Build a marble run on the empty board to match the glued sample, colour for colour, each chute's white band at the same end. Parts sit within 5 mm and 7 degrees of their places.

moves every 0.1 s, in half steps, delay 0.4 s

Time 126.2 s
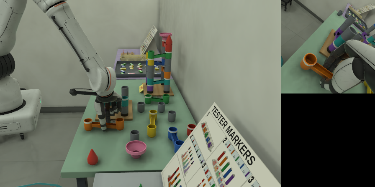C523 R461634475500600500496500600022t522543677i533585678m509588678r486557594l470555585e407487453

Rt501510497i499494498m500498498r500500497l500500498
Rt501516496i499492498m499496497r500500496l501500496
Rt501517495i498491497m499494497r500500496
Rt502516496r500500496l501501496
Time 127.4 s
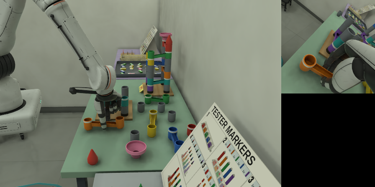C523 R461630475501600500496500600017t521545676i534582678m509584677r486558584l470557576e404485454

R580438465
R584442466
R587444474r500502499l500501500
R586446486500504500500
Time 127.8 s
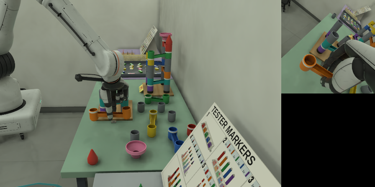C523 R471617470501600500496500600017t521545676i534582678m509584677r486558581l469558573e401484453

R585452510500514500500
R583460534500526498500
R569474561498542498500
R549486581498554496500
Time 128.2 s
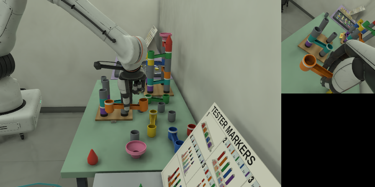C523 R492603464500600500497500600017t521545676i534582678m509584677r486561580l469560572e410489451

R526492591501560494500
R505496591501562494500
R486498587501564494500
R470498584501562494500
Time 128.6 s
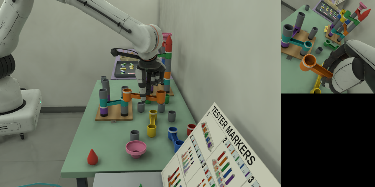C523 R507597475499600500526501597017t521545676i534582678m509584677r486561580l469560572e411490455

R462498565501552494500
R461498549500542496500
R462498541500538498500
R467498533500532498500
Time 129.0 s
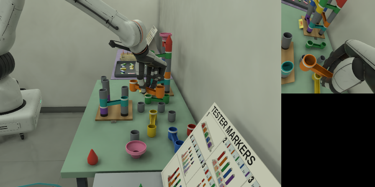C523 R507597493499600500563501577017t521545676i534582678m509584677r486561580l469560572e402484461

R474498524498522498500
R478500518498516498500
R480500516500516498500
R480500516500516500500
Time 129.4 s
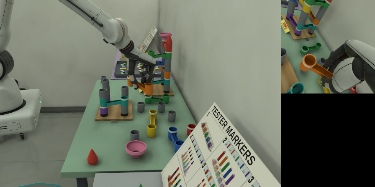C523 R499597504501600500586499551017t521545676i534582678m509584677r486561580l469560572e387478467

R480500516500516500500
R480498516500516500500
R478500516500516500500
R480500518500516500500
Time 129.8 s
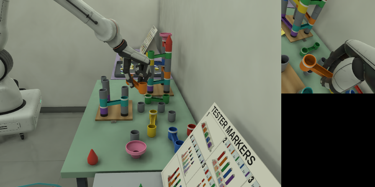C523 R495597508502600500592498539017t521545676i534582678m509584677r486561580l469560572e382477468

R478504518500518500500
R478504518500518500500
R478502518500516500500
R478504518500516500500
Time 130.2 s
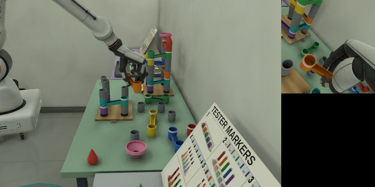C523 R491598512502600500596498528017t521545676i534582678m509584677r486561580l469560572e379476469

R478508518500518500500
R474518524500520500500
R474526524500520500500
R485526513500516500500
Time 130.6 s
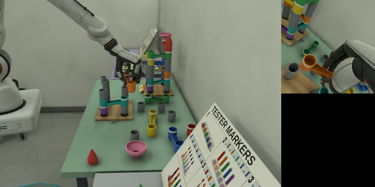C523 R486599517502600500599498515017t521545676i534582678m509584677r486561580l469560572e377476470

R494520503500508500500
R498510500
hold
hold
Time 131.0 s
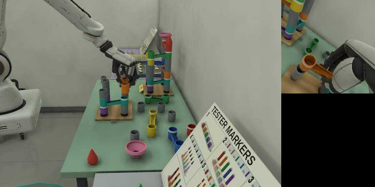C523 R482603521502600500600498502017t521545676i534582678m509584677r486561580l469560572e378476472

hold
hold
hold
R498498496
hold
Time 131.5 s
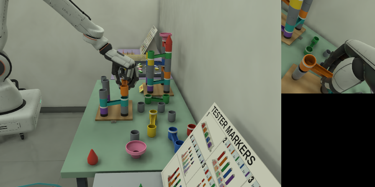C523 R482605521502600499600498500017t521545676i534582678m509584677r486561580l469560572e379476474

Rt504515496
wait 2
R498502498502500500500
R498508498504498500500
R498510498
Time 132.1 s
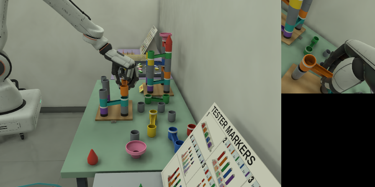C523 R482605521502600500600498500017t522545676i534582678m509584677r486561580l469560572e379476474

R498508498
R500506498
R500508498
R498508498
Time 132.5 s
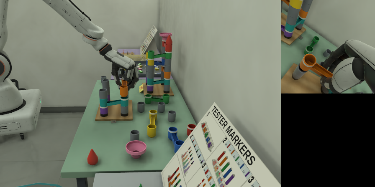C523 R481606521502600501600498501017t522545676i534582678m509584677r486561580l469560572e380476474

R496508498
R498506500
R498504500
R498502498t502515496i498490497
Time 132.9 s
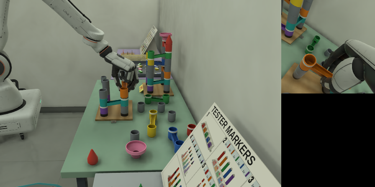C523 R481609521502600501600498501017t522545676i534582678m509584677r486561580l469560572e381477474

hold
hold
R498500498t501508498i499495498m500497499
Rt501500500i501500500m500499500
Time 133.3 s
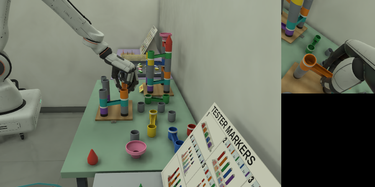C523 R481610521502600501600498501017t522545676i534582678m509584677r486561580l469560572e382477475

Rt500499500i500501500m500501500
Rt500499500i500502500m500502500
Rt500498500i499502500m500503500
Rt500497500i500503500m500503500
Rt500495500i500509500m500506500r500497504l501497503
Rt500498500i500507499r500496505l500498504
Rt500501500r500497509l501497508
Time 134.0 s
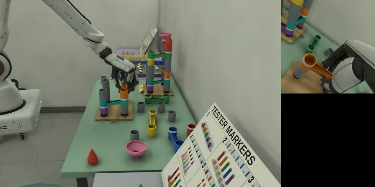C523 R481610521502600501600498501021t522543677i534585679m509586678r486561580l469560572e382477475

Rr500499507l501500505
Rt500501500m500501500r500500506l501500503
Rr500500503l500500502
R500492498t500496500i500504500m500504500r500500503l500500502
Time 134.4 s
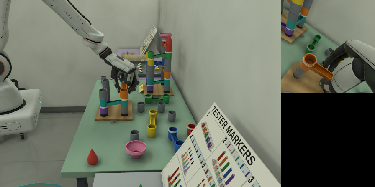C523 R481610521502600501600498501032t522539677i533592678m509591678r486558583l469557575e382477475

R498478498t500491500i500509500m500509500l500500502
R500460498t500486500i500514500m500514500r500500502l501500502
R509446495500504500500t500488500i500512500m500512500
R525444486500508500500l501499501
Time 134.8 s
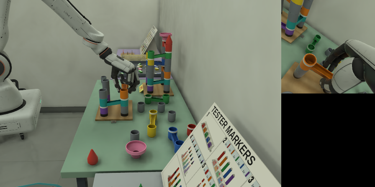C523 R481610521502600501600498501031t522540677i533593678m509593678r486557592l469556581e381477475

R549460474500512502500l500499501
R569480466500514502500
R584496462500516500500
R588506458500520500500
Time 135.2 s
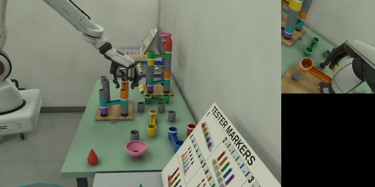C523 R483601520502600501600498499060t522526677i533608678m509608678r486557594l470556583e377476472

R589514456500522500500
R586518458498520498500
R586524458498522498500
R584528460498522498500
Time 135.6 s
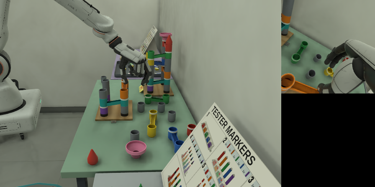C523 R496597514501600501599499489063t522524677i533609678m509609678r486557594l469555584e384478473

R584532460498520498500
R580536461498520496500
R568542466498518496500
R553546475498514496500
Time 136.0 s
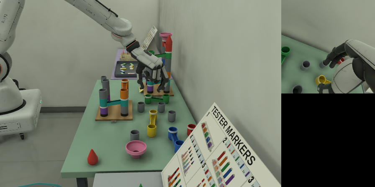C523 R518602504499600501596501471063t522524677i533609678m509609678r486557594l469555584e403486477

R534544483498510496500
R519540490498506496500
R509530495498504498500
R502518498
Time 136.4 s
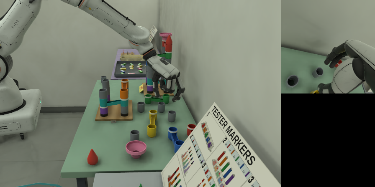C523 R534611496499600501591501458063t522524677i533609678m509609678r486557594l469555584e417496479

R500506500
R498500500500500498500
hold
hold
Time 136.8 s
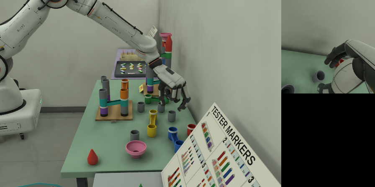C523 R538619494499600500589501454063t522524677i533609678m509609678r486557594l469555584e422501480

R498510500t500505500i500497500m500496500
R498522502500502498500t500506500i500496500m500495500
R498532502t500506500i500496500m500495500
R498532500t500504500i500496500m500495500
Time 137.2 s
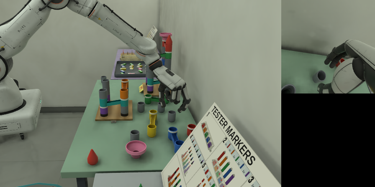C523 R538620494500600500589500454063t522524677i533609678m509609678r486557594l469555584e422501480

R498528500t500504500i500496500m500495500
R498522500t500504500i500496500m500495500
R498514498t500504500i500496500m500495500
R498506498t499504500i500496500m500495500
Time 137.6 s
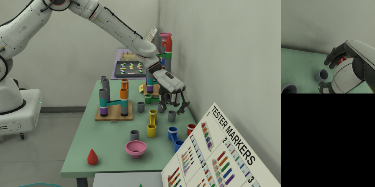C523 R538625495500600500588500453052t522530677i533605678m509603678r486557594l469555584e424504481

Rt499504500i500496500m500495500
Rt500505500i500496500m500495500
Rt500505500i500496500m500495500
Rt500501500i500496500m500499500
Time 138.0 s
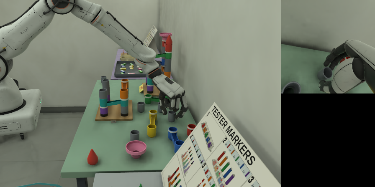C523 R538630495501600500588500453042t522535677i533599678m509597678r486557594l469555584e426505482

Ri500496501m500501500
Ri500496500
Rt500506499i500500499m500497499r500500499
Rt501511497i500498498m500494498r500501496l501501498
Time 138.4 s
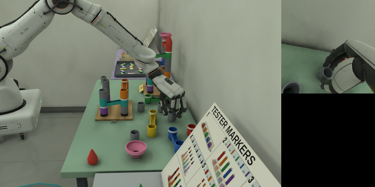C523 R538630495501600500588499453033t521539677i533594678m509592678r486557594l469555584e426505482

Rt501509498i500499499m500496499r500500496l501501496
Rt501509498i499496499m500495498r500500496
Rt501509498i499495499r500500496l501501496
Rt501510498m500494498r500500496l501501497
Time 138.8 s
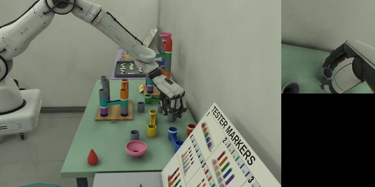C523 R538630495501600500588499453032t521539677i534593678m509592678r486557594l469555584e426505482

Rr500501496l501501497
Rr500501496l500501497
R498482500t500511497r500501496l500501497
R498464500
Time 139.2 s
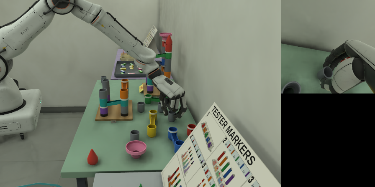C523 R538630495501600500588499453030t522541676i534593678m509592678r486557588l470557580e426505482

R486442501t500512497i499494499r499501497l500501497
R470430501500504500500m500494498
R453422504500506500500m500493498r499502498
R439424504500506502500t501514497i499493498l500500499
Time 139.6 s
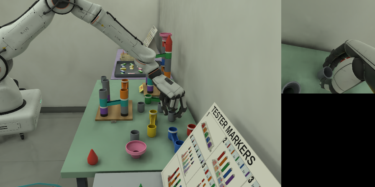C523 R538628495501600500588499453030t522541676i534593678m509592678r486558583l470558575e424504481

R429428505500506502500m499492497r500502499
R423432507500508502500
R419440506500508504500
R415444506500508504500
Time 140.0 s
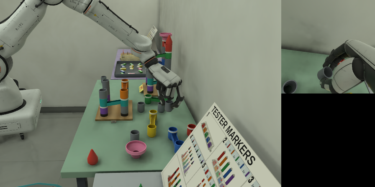C523 R531613495502600500587499451030t521541676i533593678m509592678r486560580l469559573e413493480

R413448506498508504500
R411452506497508506500
R409456507499508506500
R407460507500508504500
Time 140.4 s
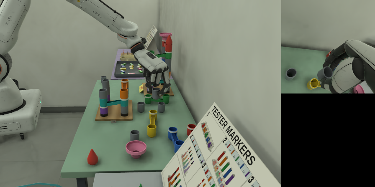C523 R514599497502600500584498446030t521541677i533592678m508591678r486561580l469559572e397483477

R403466507500508504500
R403472507500508504500
R401480507497508506500
R401488509497508506500
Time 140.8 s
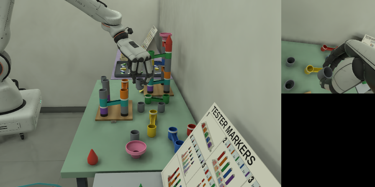C523 R494589499501600499580499441030t521541677i533592678m508591678r486561580l469559572e380476472

R407500507500508504500
R417512506500506504500
R439526504
R462536502500502504500
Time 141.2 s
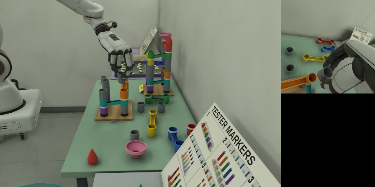C523 R473583501501600498577498436029t521541677i533592678m508591678r486561580l469559572e366474466

R480534500
R494524499
R500512498
R498504498
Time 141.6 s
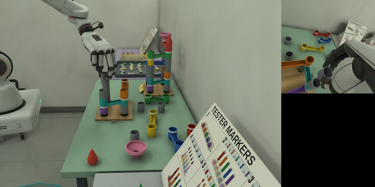C523 R459586502501600498574498433029t521541677i533592678m508591678r486561580l469559572e361474462

hold
hold
R500504498
R500510498502500500500
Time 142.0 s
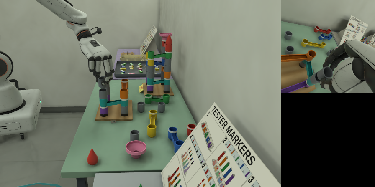C523 R456591503499600498574499433029t521541677i533592678m508591678r486561580l469559572e363474464

R500510498
R500508498
R498508498
R498510498
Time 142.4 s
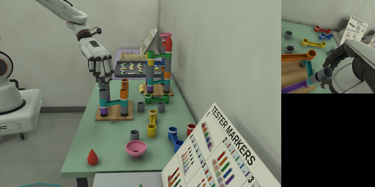C523 R456592503499600498574499433029t521541677i533592678m508591678r486561580l469559572e363474464

R500508500
R500508500
R498506500
R498506498
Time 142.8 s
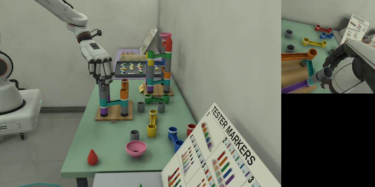C523 R456594503499600499574500433029t521541677i533592678m508591678r486561580l469559572e364474464

hold
hold
hold
Rt500507498i500497499m500497499
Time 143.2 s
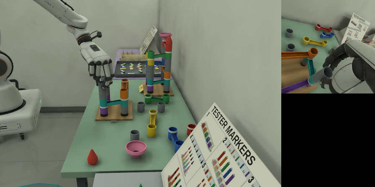C523 R456596503499600499574500433029t521541677i533592678m508591677r486561580l469559572e365474465

R498500498t500499500i500499500m500499500
Ri500501500m500501500
Rt500499500i500502500m500502500
Rt500499500i500503500m500503500
Rt500498500i500503500m500503500
Rt500492500i500507500m500508500r500499502l501498504
Rt500493500i500505500r500497509
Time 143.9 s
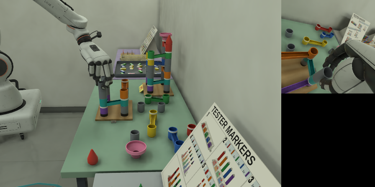C523 R456596503499600499574500433033t521539677i534594678m508592678r486561580l469559572e365474465

Rr500499507l501497508
Ri500501500r500499503
Rr500500503
Rl500500503
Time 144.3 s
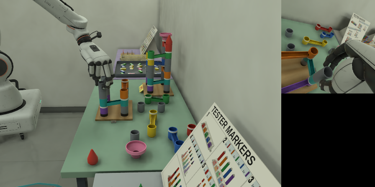C523 R456596503499600499574500433047t521532677i534601678m508600678r486559583l469557575e365474465

R500494498t500496500i500504500m501504500r500500503
R500476498t500493500i500507500m501508500r500500503l501500503
R503456494r500500503
R512442483500498500500m500503500r500499502
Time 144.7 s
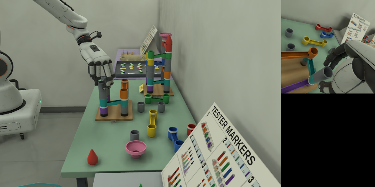C523 R456596503499600499574500433049t521531677i534601678m508601678r486558589l469556581e365474465

R526444464500496500500r500499502
R544460442500494500500
R558480423500492500500
R562504416500490498500
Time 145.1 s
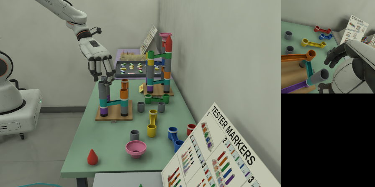C523 R457588501499600499575500433063t521525677i534608678m509609678r486558593l470555584e361474462

R562520414500490498500
R558532417500490498500
R558542419498490496500
R556550423498492496500
